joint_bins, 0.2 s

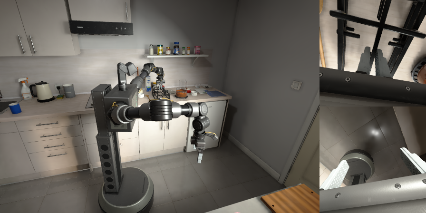R joints 120 39 -127 88 -75 24 134, 564 -386 997, 0 0 -100, 0 -100 0, 110. L joints -33 126 -40 56 -22 62 24, 325 840 1022, 0 1 -100, 96 29 0, 12. Torso joints 696. Base. Camera 350 -1119 1618, -1 92 -40, 100 2 1

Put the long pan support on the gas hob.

128 128 128 128 128 128 128 255 128 128 128 128 128 128 128 1 128 128 128 128
